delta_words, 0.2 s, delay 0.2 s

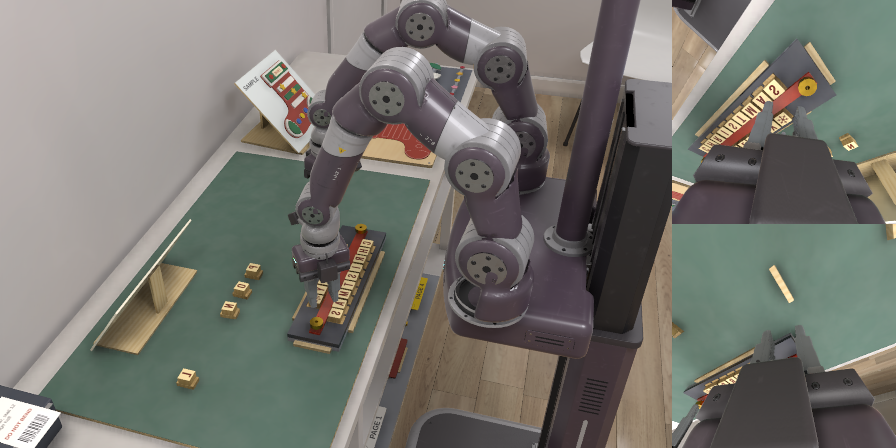R -41 903 1299, -1 100 0, 63 1 78, 32. L -47 914 996, 0 100 6, -94 2 -34, 32. Base. Camera 991, -1 60 80, 100 2 0

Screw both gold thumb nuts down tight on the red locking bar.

R right 41 near 31 tipaway 1 ccw 42 tipright 1 L left 12 near 43 tipnear 3 ccw 22 tipright 1 B500500500
